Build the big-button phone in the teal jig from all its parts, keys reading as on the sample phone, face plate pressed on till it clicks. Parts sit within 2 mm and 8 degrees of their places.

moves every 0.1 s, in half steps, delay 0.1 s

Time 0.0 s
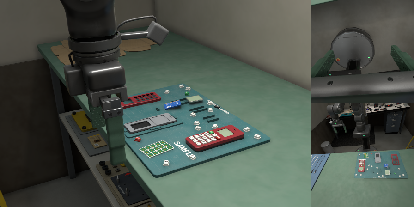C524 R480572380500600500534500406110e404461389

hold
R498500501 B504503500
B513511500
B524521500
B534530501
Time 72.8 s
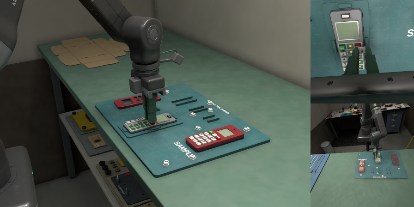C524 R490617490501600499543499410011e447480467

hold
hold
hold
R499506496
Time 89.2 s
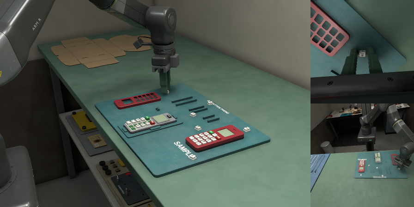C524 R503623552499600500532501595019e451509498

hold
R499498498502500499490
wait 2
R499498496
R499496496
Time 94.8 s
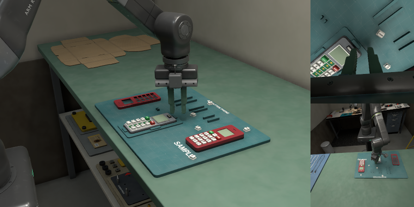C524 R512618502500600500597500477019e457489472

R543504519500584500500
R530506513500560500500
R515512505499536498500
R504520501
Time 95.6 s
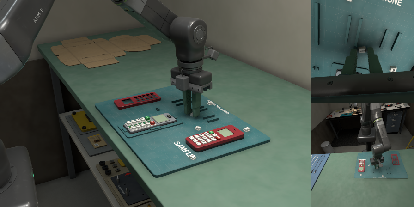C524 R520622505500600500569500428019e463497475

hold
R499498498500500500490
hold
hold
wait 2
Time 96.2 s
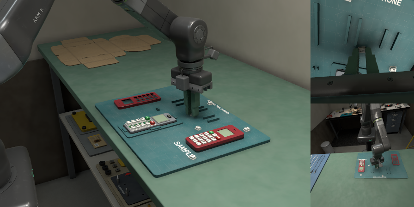C524 R520622505500600500569500428012e463497475

hold
R497492499500500500497
R497482499500500500507
R495474498500492500500
R492476496500476500500
R483480493500452500500
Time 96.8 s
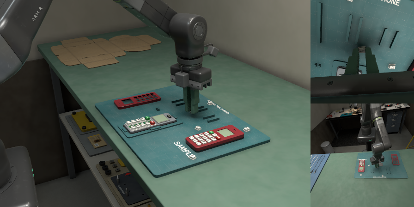C524 R520619506500600500571500429011e462495474

R473486488500426500500
R466490487500410500500
R464496487500404500500
R464498489500402500500
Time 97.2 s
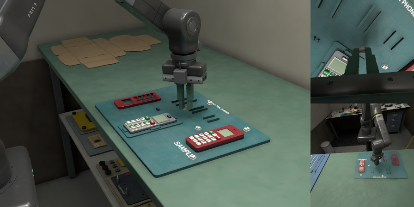C524 R515616504500600500596500471011e459491473

R464498487500402500500
R466498487500402500500
R466498487500402500500
R464500489500402500500
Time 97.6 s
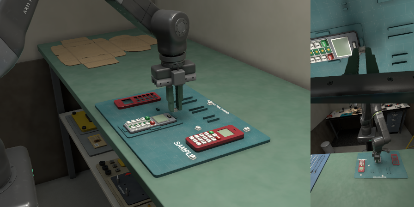C524 R508616501500600500591500541011e455487472

R464498489500402500500
R464498487500402500500
R466498487500402500500
R466500487500402500500
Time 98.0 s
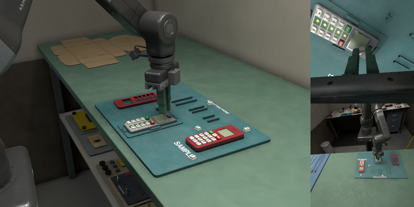C524 R500616499500600500541500591011e451485471

R464500487500402500500
R468502488500414500500
R478502491500438500500
R488502496500464500500
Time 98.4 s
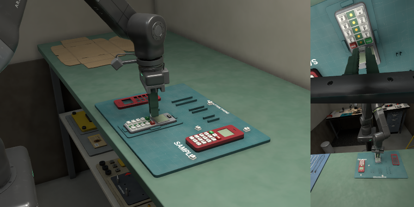C524 R493617497500600500473500596011e447482470

hold
hold
R499498498
hold
R499502496
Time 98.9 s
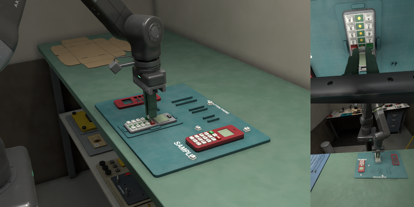C524 R492617497500600500458500591011e447482470

R497508497
R497512499
R498510501
R499504498
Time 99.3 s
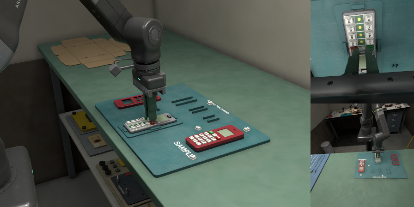C524 R492619497500600500458500591011e448483471

hold
hold
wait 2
R499498498500498500510
R499498498500498500505
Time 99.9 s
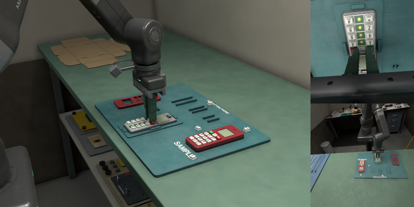C524 R492620496500600500458500591011e448483471

hold
R497500499
hold
hold
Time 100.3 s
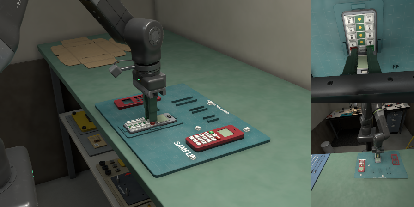C524 R492620497500600500458500591016e448483471

R499494498
R499484498
R504482488502508499500
R513490470502522499500
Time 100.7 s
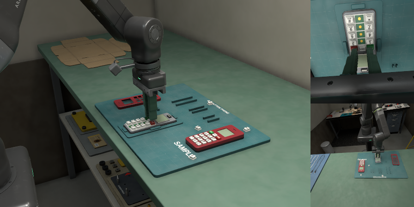C524 R492618496500600500458500591016e447483471

R528498441500544500500
R546500409500570500500
R555500387500586500500
R557500380500592500500
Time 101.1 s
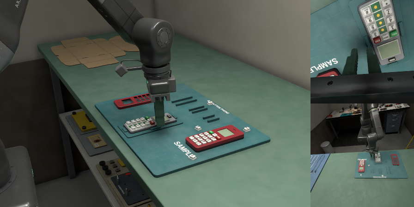C524 R499617482500600500496500600016e451481464

R558500382500592500500
R558502382500592500500
R551502397498578501500
R535502426498556501500
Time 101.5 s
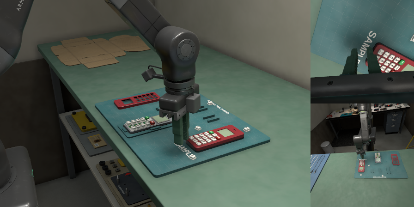C524 R512618457500600501559500580016e461481451

R519510459499532498500
R509524484499514498500
R501524496
hold
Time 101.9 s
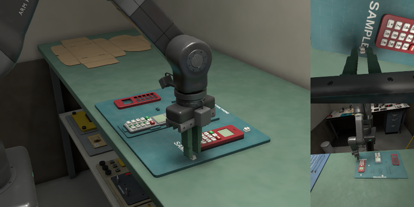C524 R516622450500600501575500566016e466484446

R498500501
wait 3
R497500499500500500491
hold
hold
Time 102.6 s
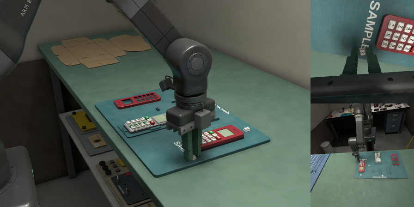C524 R516622450500600500575500567016e467485447

hold
hold
hold
R500494500
R500478500
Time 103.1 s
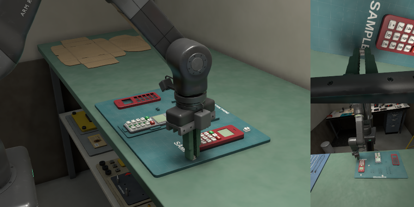C524 R516622450500600500575500566009e468485447

R496462501
R487468517500504500500
R474486539500508500500
R455496571500512500500
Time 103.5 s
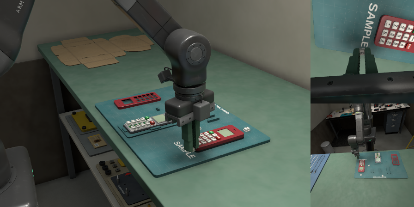C524 R515617451500600500575500566009e463481446

R437498597500518500500
R429496610500520500500
R427498611500520500500
R429500612502520499500
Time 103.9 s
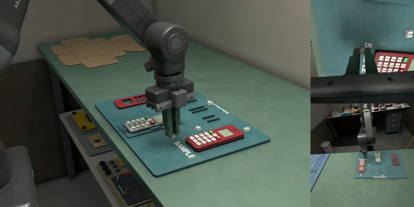C524 R503616470500600500583500556009e455480456

R432502607503520501500
R446502583501516502500
R464502553500510500500
R483500525502506499500
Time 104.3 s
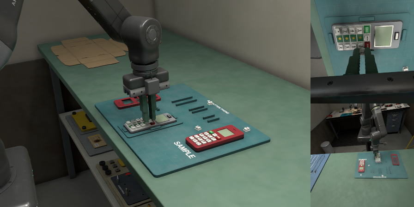C524 R489617491500600499590500545009e446480467

R494500506
hold
hold
hold
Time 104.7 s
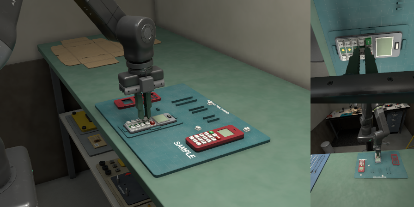C524 R487617495500600500591500542009e445480469

hold
R499506498
R499512498
R499512498
R499506498
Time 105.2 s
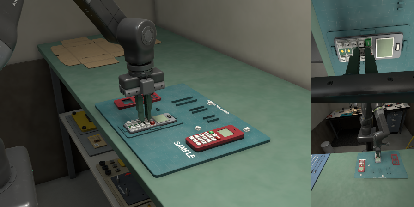C524 R487619495500600500591500542009e445481470

hold
hold
R499500496500500500511
hold
R499498498
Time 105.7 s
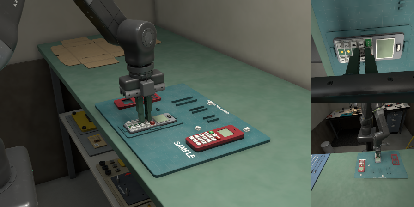C524 R488620495500600500591500542012e446482471

hold
hold
R499490498
R501482497
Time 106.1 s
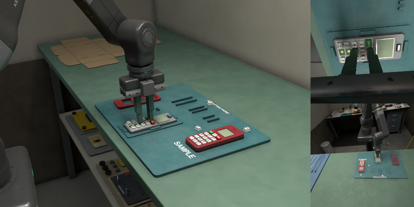C524 R488620495500600500591500542020e446482471

R519484493
R542494487
R580502480500498500500
R611504473
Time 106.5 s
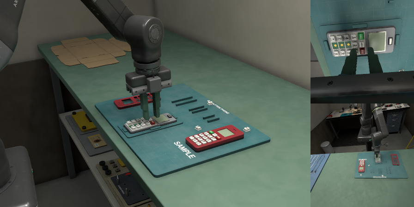C524 R494617493500600500591500542020e447481469

R629502469500498500500
R629500469500498500500
R627498470500498500500
R627498470499498498500
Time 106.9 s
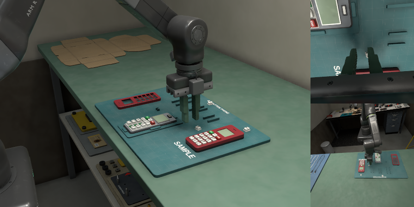C524 R521618487499600500590501544020e462489465

R627500470499496498500
R621502470
R593506476
R560508485
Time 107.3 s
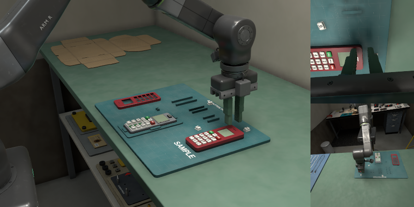C524 R548618481499600500589501545020e477500462

R528516494
R508520497
R497516499
hold
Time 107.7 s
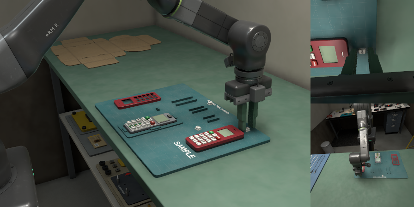C524 R553622480500600500589500546020e482506461

hold
hold
R500498500502498499489
hold
R499498498500500500500
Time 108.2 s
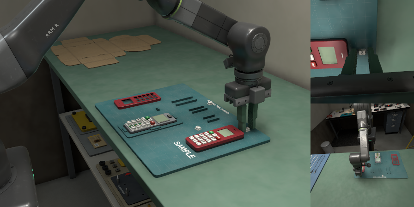C524 R553623480500600500589500546020e482507461

R497498499
hold
hold
R497488499
R497472499
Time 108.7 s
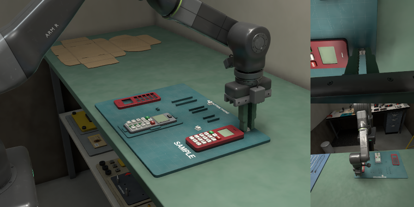C524 R553622480500600500589500546011e482507461

R490466501500494500500
R474478505500484500500
R445488511500466500500
R412492516500446500500
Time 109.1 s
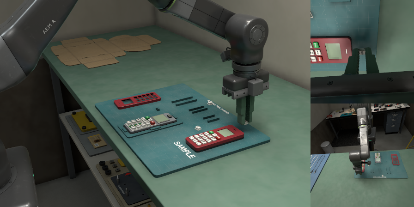C524 R551617480500600500586500551011e480503461

R392492519500432500500
R386496519500428500500
R387498521500428500500
R387500521500430500500
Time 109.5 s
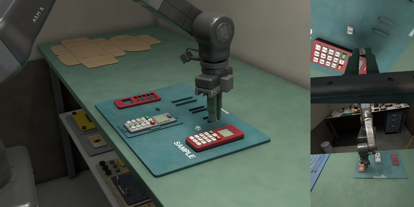C524 R530616484500600500555500584011e468492463

R387498521500430500500
R388498520501428502500
R388498520501428502500
R388502518500430500500
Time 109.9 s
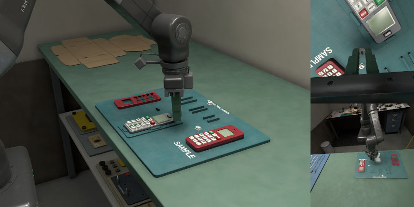C524 R506616489500600500505500600011e455484466

R402502516500440500500
R430502512501456502500
R462502507501474502500
R484502502
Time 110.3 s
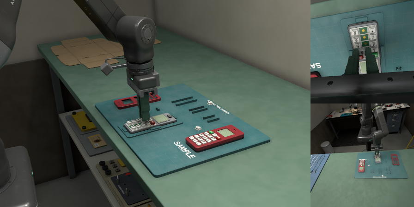C524 R486617493500600500462500592011e444479468

hold
hold
hold
R502504499
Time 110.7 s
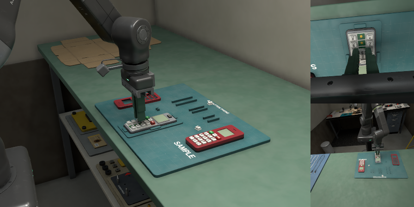C524 R484617493500600500458500591011e443479469

R502512499
R500512500
R500506500
hold
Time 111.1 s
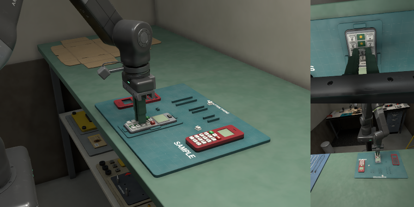C524 R485619493500600500458500591011e444481470

hold
hold
hold
hold
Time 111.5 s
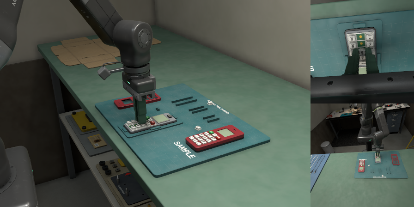C524 R485620494500600500458500591011e445481470

hold
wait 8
R499500498500500500508
hold
hold
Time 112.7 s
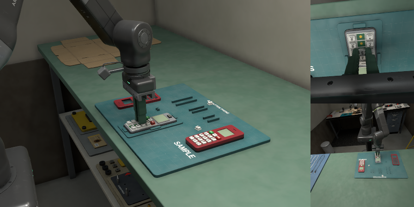C524 R485620493500600500458500591011e445481470

hold
hold
hold
hold
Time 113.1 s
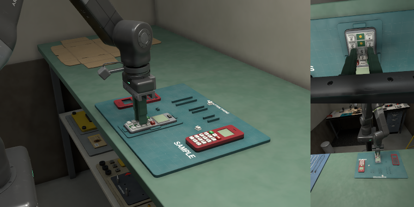C524 R485620493500600500458500591019e445481470

R497492497
R499482498
R510482505502510499500
R526492514500524500500
R554500532500548500500
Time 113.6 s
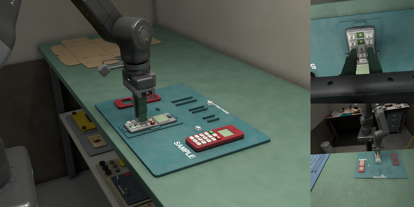C524 R485617494500600500460500592019e444480469

R581502550500572500500
R597502557500586500500
R599502558500590500500
R599500558500590500500
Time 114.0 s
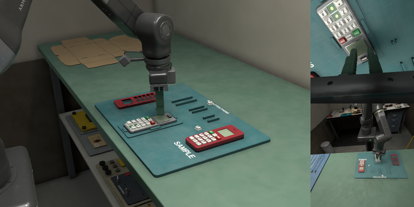C524 R501618503499600500507500600019e452487473

R597498559499590498500
R597498559501590497500
R597502557502590499500
R580504546502574499500
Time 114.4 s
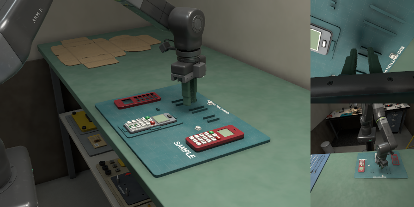C524 R522618516500600500567500574019e462499479

R556508531500552500500
R529512517499528498500
R511520507
R500516500
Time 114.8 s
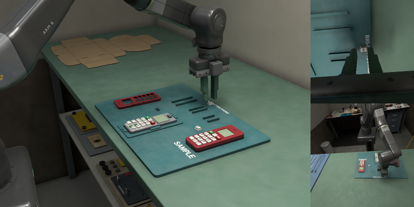C524 R535620524499600499591501541019e469510483

R497506497502500499500
hold
R499498498
R499500498500500500490
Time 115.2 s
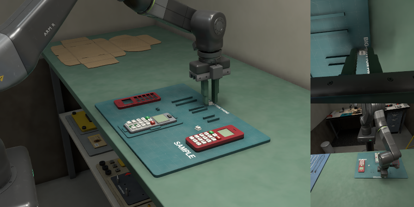C524 R535622524500600500592500540019e470511484

hold
hold
hold
hold
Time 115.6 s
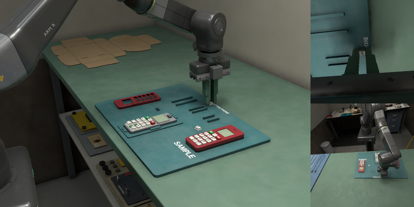C524 R535623524500600500592500540011e470512484

R499490498
R499480498500500500497
R487474492500508500507
R470476481500524500500
